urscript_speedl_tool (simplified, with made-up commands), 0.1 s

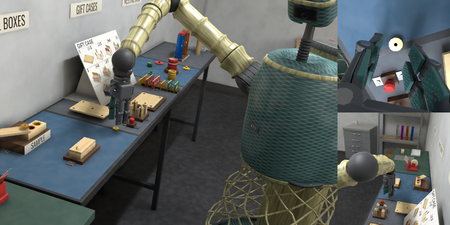R -114 624 1368, 0 100 0, -61 0 79, 40. Base. Camera 1485, 5 39 92, 99 -14 0

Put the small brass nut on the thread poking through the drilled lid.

speedl(in_tool([0.013, 0.004, 0.070, 0.00, 0.00, 0.00]), a=5)
rq_move(163)
set_base([0.000, 0.000, 0.00])
